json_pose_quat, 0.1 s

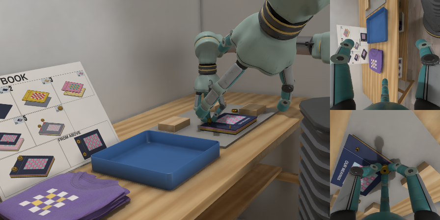R 465 -353 53, 0 0 -100, 93 -36 0, 19, tips 0 -17 146, 13 8 146, -17 9 147. L 405 289 283, 33 -66 -68, -91 -2 -41, 142, tips 0 82 147, 71 -41 147, -71 -41 147. Base. Camera 441 946 411, 13 -96 -24, -99 -12 -5
{"right": {"position": [0.465, -0.353, 0.053], "rotation": [0.000, 0.823, 0.568, 0.000], "gripper": 0.019, "thumb": [0.000, -0.017, 0.146], "index": [0.013, 0.008, 0.146], "middle": [-0.017, 0.009, 0.147]}, "left": {"position": [0.405, 0.289, 0.283], "rotation": [0.101, 0.602, -0.691, 0.388], "gripper": 0.142, "thumb": [0.000, 0.082, 0.147], "index": [0.071, -0.041, 0.147], "middle": [-0.071, -0.041, 0.147]}, "base": [0.000, 0.000, 0.000]}

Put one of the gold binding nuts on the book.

{"right": {"position": [0.465, -0.352, 0.046], "gripper": 0.004, "thumb": [0.000, -0.005, 0.140], "index": [-0.003, -0.001, 0.137], "middle": [-0.001, 0.001, 0.139]}}
